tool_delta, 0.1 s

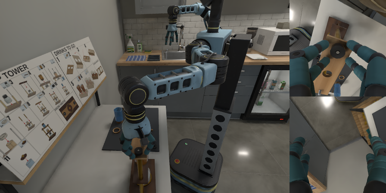R 209 241 1275, 0 100 0, -55 0 -84, 112, tips 19 -66 131, 19 66 131, -19 66 131, -19 -66 131. L -36 406 349, 0 100 0, -95 0 -32, 30, tips 19 23 131, 19 -23 131, -19 -23 131, -19 23 131. Base. Camera 719, -2 50 86, 100 3 0

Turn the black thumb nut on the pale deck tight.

R500500500500500500500 L492503500500500471500t500500500i500500500m500500500r500500500 B500500500
